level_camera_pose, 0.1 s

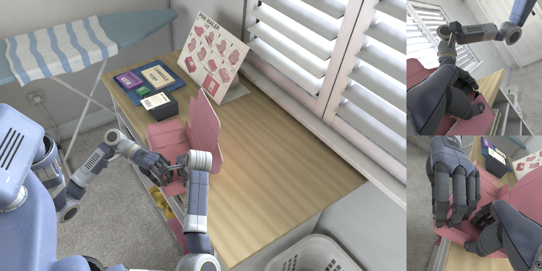R -81 950 703, -7 100 -4, -29 2 96, 40, tips 14 18 125, 20 71 126, 4 76 124, -13 73 122, -28 69 109. L -152 937 672, 55 73 -41, -62 68 39, 32, tips 17 -23 125, 21 -68 125, 4 -72 125, -12 -69 122, -28 -71 109. Base. Camera 1773, -1 72 69, 100 1 0
R480738426493600496471502596040t500500500i500500500m500500500r500500500l500500500 L462734418555573459438568539032t500500500i500500500m500500500r500500500l500500500 B500500500

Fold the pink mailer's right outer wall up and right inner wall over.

R479737426492600494471503596025t502517497i500496499m500498500r500498500 L463737418555572457440569540016t498493499i500503500m501504500r500506500l500506500
